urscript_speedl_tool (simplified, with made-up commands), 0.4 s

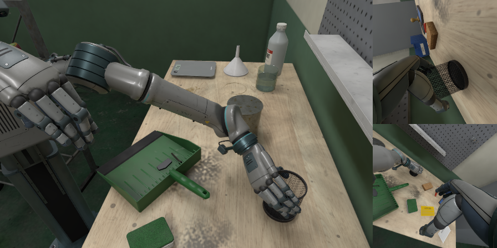R -201 218 277, 0 100 0, 96 0 -28, 93, tips 15 -10 122, 21 103 119, 4 105 123, -13 105 119, -28 101 98. L 217 496 339, 83 53 -19, 24 -3 97, 92, tips 14 7 122, 21 -102 120, 4 -99 123, -12 -101 119, -28 -97 101. Camera 1461, -3 63 78, 100 4 0

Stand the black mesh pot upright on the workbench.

right: speedl(in_tool([0.000, 0.000, 0.000, 0.00, 0.00, 0.00]), a=5)
right: rq_move(0)
right: set_thumb([0.000, 0.000, 0.000])
right: set_index([0.000, 0.000, 0.000])
right: set_middle([0.000, 0.000, 0.000])
right: set_ring([0.000, 0.000, 0.000])
right: set_little([0.000, 0.000, 0.000])
left: speedl(in_tool([-0.031, 0.001, -0.064, 0.00, 0.00, 0.00]), a=5)
left: rq_move(0)
left: set_thumb([0.001, 0.015, -0.001])
left: set_index([0.001, -0.009, -0.005])
left: set_middle([0.000, -0.014, 0.000])
left: set_ring([0.000, -0.008, 0.000])
left: set_little([-0.002, -0.009, -0.005])
